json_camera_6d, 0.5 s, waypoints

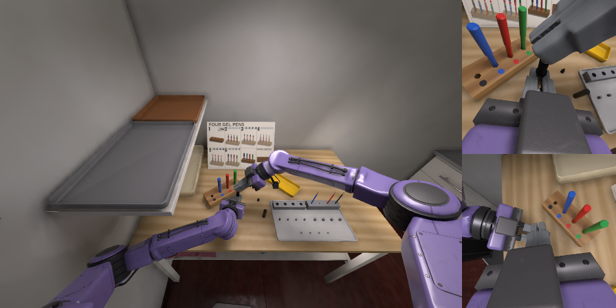R 30 144 662, -71 55 44, -3 -65 76, 2. L 32 204 716, 27 -16 95, 95 21 -23, 11. Base. Camera 1492, 0 -76 -65
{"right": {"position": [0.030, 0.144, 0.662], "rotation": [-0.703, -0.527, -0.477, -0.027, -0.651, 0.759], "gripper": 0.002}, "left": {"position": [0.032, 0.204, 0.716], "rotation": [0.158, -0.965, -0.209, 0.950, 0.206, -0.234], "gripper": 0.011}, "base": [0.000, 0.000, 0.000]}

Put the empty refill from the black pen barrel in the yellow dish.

{"right": {"position": [0.030, 0.107, 0.630], "rotation": [-0.709, -0.523, -0.473, -0.027, -0.650, 0.759], "gripper": 0.000}, "left": {"position": [0.032, 0.204, 0.716], "rotation": [0.158, -0.965, -0.208, 0.950, 0.206, -0.234], "gripper": 0.000}, "base": [0.000, 0.000, 0.000]}
